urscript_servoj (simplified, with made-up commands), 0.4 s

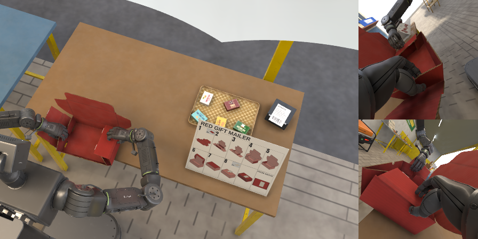R joints 33 45 -46 90 111 -65 -79, 452 -128 887, -2 39 -92, -6 92 39, 33, tips 12 16 104, 18 62 105, 3 62 105, -11 63 102, -23 65 92. L joints 40 61 -71 121 76 -41 -28, 373 127 874, 2 -8 -100, -23 97 -8, 18, tips 13 -24 104, 17 -54 105, 3 -56 105, -11 -56 102, -23 -58 92. Torso joints 771. Base. Camera -138 -606 2533, 44 12 -89, 34 -94 4
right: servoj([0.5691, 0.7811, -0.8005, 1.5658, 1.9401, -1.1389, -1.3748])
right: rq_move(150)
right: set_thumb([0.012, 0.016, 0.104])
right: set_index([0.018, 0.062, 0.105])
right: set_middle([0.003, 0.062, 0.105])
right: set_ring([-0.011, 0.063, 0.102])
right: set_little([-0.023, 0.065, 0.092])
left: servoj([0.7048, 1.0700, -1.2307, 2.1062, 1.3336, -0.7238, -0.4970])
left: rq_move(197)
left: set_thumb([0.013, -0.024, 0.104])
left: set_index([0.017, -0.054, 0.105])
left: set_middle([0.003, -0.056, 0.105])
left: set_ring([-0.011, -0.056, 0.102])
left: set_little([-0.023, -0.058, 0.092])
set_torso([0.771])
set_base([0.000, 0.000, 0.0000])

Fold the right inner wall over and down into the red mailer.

right: servoj([0.5705, 0.7753, -0.8069, 1.5512, 1.9306, -1.1374, -1.3742])
right: rq_move(195)
right: set_thumb([0.013, 0.017, 0.105])
right: set_index([0.018, 0.061, 0.105])
right: set_middle([0.003, 0.055, 0.104])
left: servoj([0.7065, 1.0673, -1.2305, 2.1027, 1.3360, -0.7259, -0.4983])
left: rq_move(226)
left: set_thumb([0.012, -0.028, 0.105])
left: set_index([0.018, -0.047, 0.106])
left: set_middle([0.003, -0.050, 0.106])
left: set_ring([-0.011, -0.047, 0.102])
left: set_little([-0.023, -0.048, 0.092])
set_base([0.000, 0.000, -0.0001])
